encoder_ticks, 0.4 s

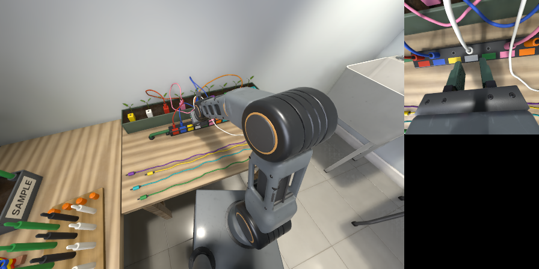R joints -25 13 118 -5 20 6, 496 194 88, 46 18 -87, 38 -92 1, 32. Torso joints 343. Base. Head 1 53. Camera 14 168 603, 60 1 -80, 2 -100 0
1768,2196,3388,1995,2272,2118,32,343,0,0,2048,2059,2650

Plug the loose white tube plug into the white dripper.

1749,2076,3390,1945,2490,2036,32,343,0,0,2048,2059,2650
